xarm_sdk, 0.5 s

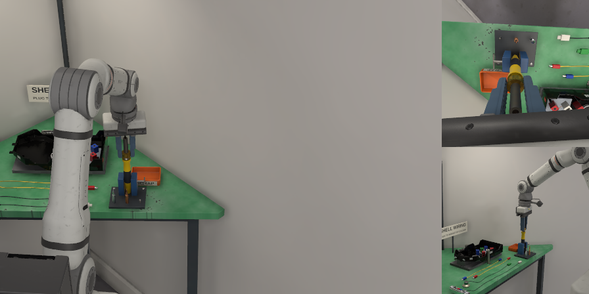R 560 -56 155, 0 0 -100, -20 98 0, 22. Camera -994 -341 1409, 79 1 -62, 4 -100 3
arm.set_servo_cartesian([560.2, -56.1, 154.5, 179.8, 0.0, -168.4])
arm.set_gripper_position(172)

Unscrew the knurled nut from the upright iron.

arm.set_servo_cartesian([560.4, -57.2, 154.6, 179.9, 0.1, -102.7])
arm.set_gripper_position(0)
